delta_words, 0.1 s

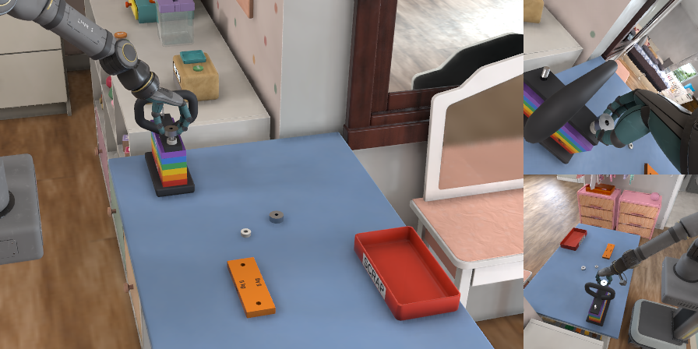R -187 921 1706, 0 100 0, 97 0 26, 24, tips 13 20 104, 20 58 105, 5 57 105. Base. Camera 1081, 1 52 85, 100 -2 0

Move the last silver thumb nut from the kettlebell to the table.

R up 5 close 14t500514496i499494499m500493498 B500500500
